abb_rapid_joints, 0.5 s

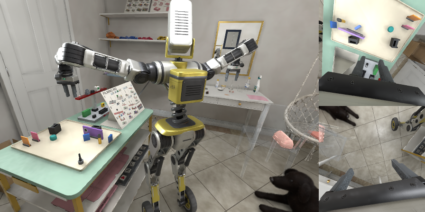R joints 29 129 -54 84 -54 78 143, 192 -649 338, 0 0 -100, 0 100 0, 110. L joints 33 110 -44 90 -70 78 133, 299 584 273, 5 -4 -100, 54 84 0, 38. Torso joints 444. Base. Camera -682 445 560, 84 -40 -37, -41 -91 4
T_ROB_R: MoveAbsJ [28.9,128.9,-54.4,83.7,-53.9,77.8,142.7], vmax, fine, tool0;
T_ROB_R: g_MoveTo 110.0;
T_ROB_L: MoveAbsJ [32.6,110.0,-43.5,90.4,-70.3,78.4,133.3], vmax, fine, tool0;
T_ROB_L: g_MoveTo 38.3;
Set_torso [444.5];
Set_base [0.0,0.0,0.0];

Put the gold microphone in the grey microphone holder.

T_ROB_L: MoveAbsJ [41.6,125.4,-69.8,113.9,-65.5,56.6,123.6], vmax, fine, tool0;
